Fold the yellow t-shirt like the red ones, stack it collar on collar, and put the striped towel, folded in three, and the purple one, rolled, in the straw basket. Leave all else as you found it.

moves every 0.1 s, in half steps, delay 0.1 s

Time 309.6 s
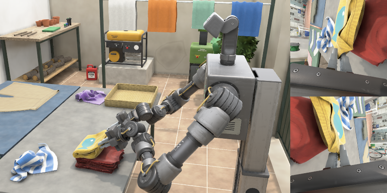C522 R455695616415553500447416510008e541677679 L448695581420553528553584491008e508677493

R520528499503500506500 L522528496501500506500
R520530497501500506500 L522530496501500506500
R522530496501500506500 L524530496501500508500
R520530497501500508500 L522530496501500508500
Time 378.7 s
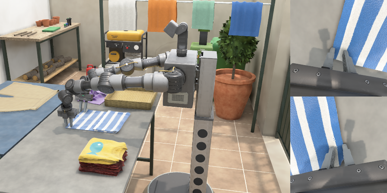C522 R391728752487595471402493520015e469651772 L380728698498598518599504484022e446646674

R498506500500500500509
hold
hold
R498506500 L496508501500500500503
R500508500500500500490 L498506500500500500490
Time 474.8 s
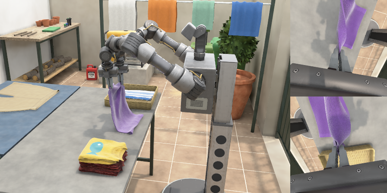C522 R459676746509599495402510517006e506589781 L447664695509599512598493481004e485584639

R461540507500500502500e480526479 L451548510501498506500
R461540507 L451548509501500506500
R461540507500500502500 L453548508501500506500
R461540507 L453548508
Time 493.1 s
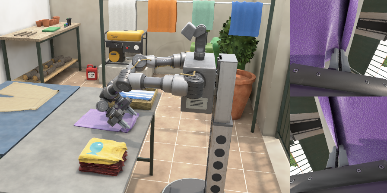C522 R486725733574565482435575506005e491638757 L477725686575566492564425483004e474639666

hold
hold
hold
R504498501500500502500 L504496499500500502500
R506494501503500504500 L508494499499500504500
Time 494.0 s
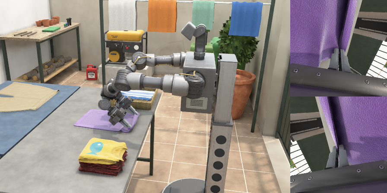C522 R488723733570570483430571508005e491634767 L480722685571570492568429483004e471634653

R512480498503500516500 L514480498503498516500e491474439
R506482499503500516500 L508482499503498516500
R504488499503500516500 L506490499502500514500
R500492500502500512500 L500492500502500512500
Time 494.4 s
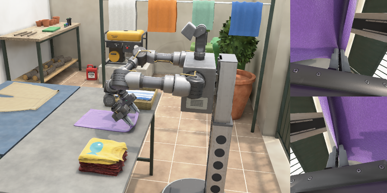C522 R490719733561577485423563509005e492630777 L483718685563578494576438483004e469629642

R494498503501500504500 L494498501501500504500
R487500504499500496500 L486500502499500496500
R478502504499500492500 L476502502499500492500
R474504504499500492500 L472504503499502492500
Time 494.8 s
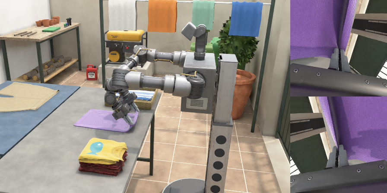C522 R489718733560578485422562509005e492630775 L481718685562579495577438482004e470629645

R476504504499500494500 L474504504499502492500
R478504504499500494500 L478504504497500494500
R482508503499500494500 L480506503497500494500
R484512503 L482512503
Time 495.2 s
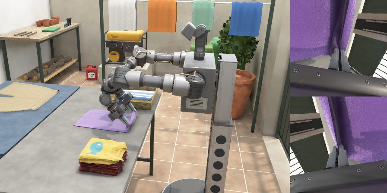C522 R484719734564575484425566509005e491632766 L476719686566575494574434483004e471631655

R486516502499498496500 L484518503499502496500
R489518504499498494500 L486518502499500496500
R490518502 L488518502499500496500
R490516502502500498500 L490516500499500496500
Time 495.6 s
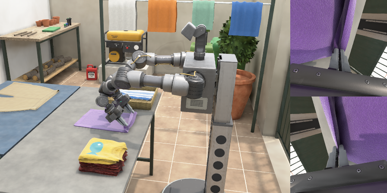C522 R481722735567573484428568507005e491636758 L472722687568573493571432483004e473635663

R494512501500500498500 L494514501
R498508500500500498500 L498508500
R500504500 L500504500
hold
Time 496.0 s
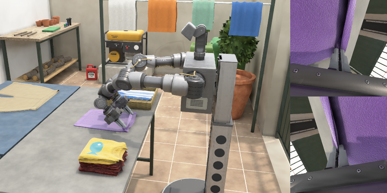C522 R480725735568572484428569508005e491638755 L471724687569572493570431483004e474637665

hold
hold
R502494502500500502512 L502496500500500502513
R502490500500502502500 L504494499
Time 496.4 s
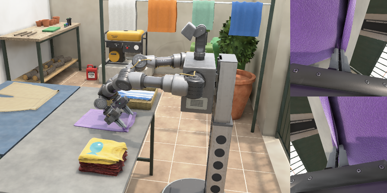C522 R480725735567572484428569508005e491637756 L471725687569572493570431483004e474637664

R502492500498502502500 L504494499
hold
R496498503501500504500 L496498503501500504500
R489498504501500506500 L489498506501500506500
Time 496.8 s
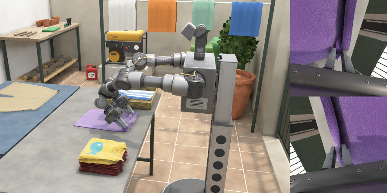C522 R480724735566573483427568508017e491636759 L472724687568573493571432483017e473636663

R479494508502500512500 L479494510502500512500
R471492511503502518500 L474492513503500518500
R470488513504502522500 L470486513504498524500
R469484511504502526500 L469484509504498526500
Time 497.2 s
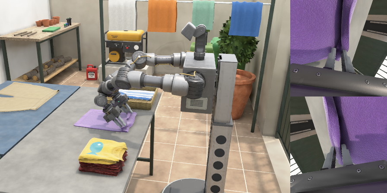C522 R475722737559579484421560510017e491633764 L467723689561579494578439482017e472632660

R473480507505502528500 L471480507507498527500
R476478504505502530500 L476478504507498529500
R482476503505502530500 L482476503505498530500
R490478502505502530509 L490478502505498530510
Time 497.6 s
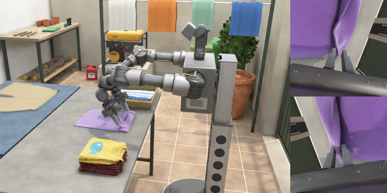C522 R470718738541590486411543513017e493626776 L461718690543590499588457481017e470626648

R500480500505502530500 L500482500505498530500
R510482498505502530518 L510484498505498530518
R519484495505502530500 L520484497505498530500
R525486494505502530508 L526484496505498530511
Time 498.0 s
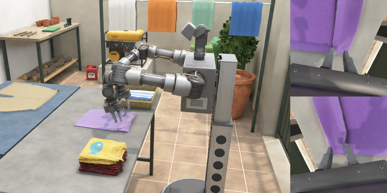C522 R470715738521597490404523515035e496621787 L462715690523597502596477481035e470621636

R532488495505502530500 L530488495507498529500
R534492496505502528500 L534494494507498527500
R534500494505502528500 L535500494504498526500
R535508494504502526500 L535506494504498526500
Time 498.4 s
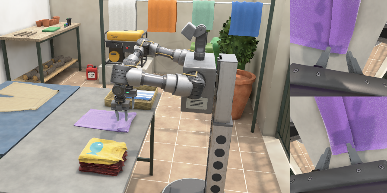C522 R477712737500600493402501517043e498618793 L468713689503600507598499482043e470619628

R535514494504502522500 L534514494504498524500
R532518495503502518500 L532518495503500520500
R524516496502500514500 L526516496502500512500
R516510497501500508500 L516510497501500508500
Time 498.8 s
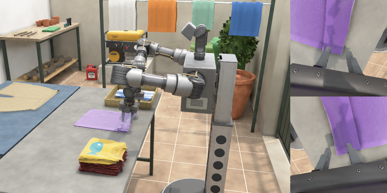C522 R483715736484599496403486519043e498620792 L475715688487599510597515483043e470620629

R508504499
hold
R500500500500500500500 L500500500
R500500500
hold
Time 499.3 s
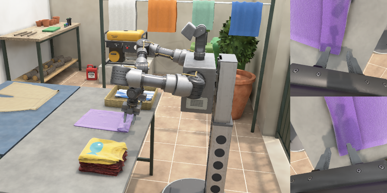C522 R485716735482598496403483519043e497620792 L476716688484598510597517484043e470620630

R498504502 L500504500
R495508505 L498508502
R491514508502500500500 L497514505498500500500
R488520510 L495520507
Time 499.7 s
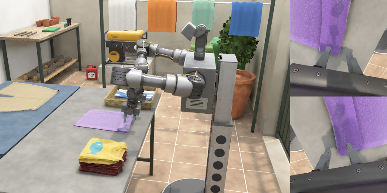C522 R484718736482598497403483518043e497622792 L476718688484598510597517484043e470622631

R487528508 L495526507498498500500e499512518
R487530508502500502500 L493530505498498500500e499514518
R491530506 L494530503e498520513
R494526501 L496526501e497524505
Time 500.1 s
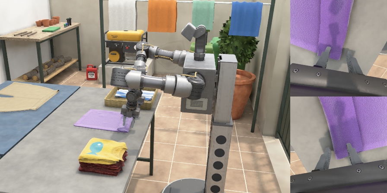C522 R481724738482598498403482518043e497626792 L475724689484598508597517484043e469625634

R498520498 L498520498
R500512498 L500512500
R500506500
L500502500
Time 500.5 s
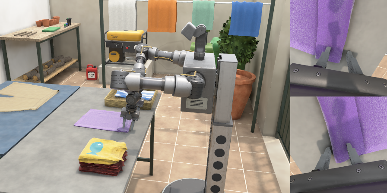C522 R481727738482598498403482518043e496629792 L475727689484598508597517484043e469628634

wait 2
R500500500
hold
R500502500 L500502502
R500504500
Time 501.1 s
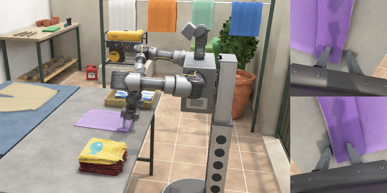C522 R481727738482598498403482518043e496629792 L474727689484598508597517484043e469628634

R500506500 L500504500
L500504500
R500502500500500500491 L500504500500500502491
R502500500501500506500 L500500500501500508500
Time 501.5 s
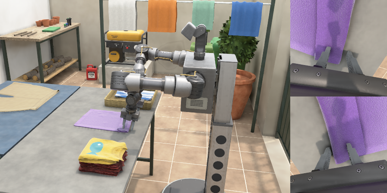C522 R481728738482598498403482518043e496630792 L474728689484598508597517484039e469629634

R504500499502500514482 L502498500501500516486
R504498499503500520500 L504498499501500520500
R504498499504500524490 L506500501504498524490
R504500499504502526500 L504502499504498526500
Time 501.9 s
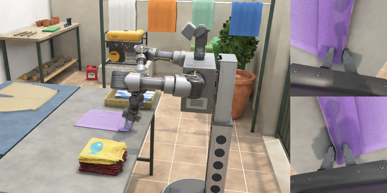C522 R481728738469595500406470518017e495630789 L475728689470595510594531485016e469629638

R504504499504502526492 L502502500504498526492
R502504498504500524492 L500504500504500522492
R500506500503500518495 L500506500503500518500
R498506500
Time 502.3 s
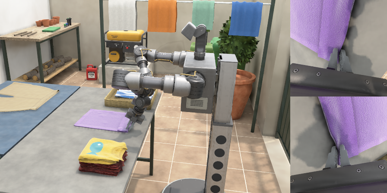C522 R482728737454589503413454517006e493632782 L475728689455589512588546487008e470631647

L498506500
L498506500
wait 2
R500504500 L500504500
R502500500499500496500 L502500500499500496500
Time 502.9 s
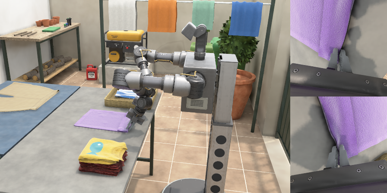C522 R482728737453588503414453517007e493632781 L475728689454588512587547487007e470631648

R506496501499500494500 L508496499501500494500
R510490500497500492500 L512490498501500492500
R516486499496500490500 L518486497500500490500
R518482497496500489500 L520482497500502490500
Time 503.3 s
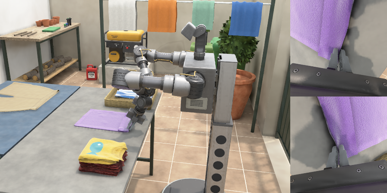C522 R483726737456590502412456518005e494630783 L477726689458590512589544487006e470629646

R518482497498500488500 L520482497500502490495
R516482497498500488500 L520484497500500488500
R518486497498500486500 L522486496498500486500
R520488497497500484500 L522486496497502484500
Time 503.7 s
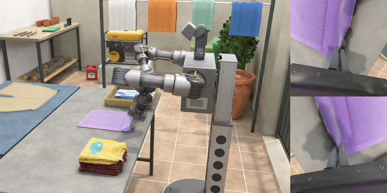C522 R487723737463593500409464518005e495626786 L481723688465593513592536487004e470625643

R520488497497500484500 L522486496497502484500
R520486497497500484500 L522486496497500482500
R520488497497500482500 L524488496497500482500
R520488497495498483500 L524488496497500482500
